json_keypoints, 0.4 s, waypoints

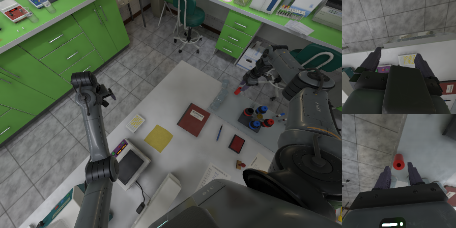R 369 -736 100, 0 0 -100, -77 64 0, 46. L 662 145 228, 14 10 -99, 4 -99 -10, 94. Camera 208 -28 813, 31 -18 -93, -50 -86 0
{"right": {"points": [368.7, -736.1, 219.8, 394.2, -757.2, 99.8, 343.2, -715.0, 99.7]}, "left": {"points": [645.7, 133.1, 346.0, 664.5, 88.7, 222.2, 660.1, 202.1, 233.5]}}

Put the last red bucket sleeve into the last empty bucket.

{"right": {"points": [368.8, -736.0, 205.1, 394.4, -757.3, 85.2, 343.4, -715.0, 85.1]}, "left": {"points": [645.8, 133.1, 346.2, 664.6, 88.8, 222.3, 660.2, 202.1, 233.6]}}
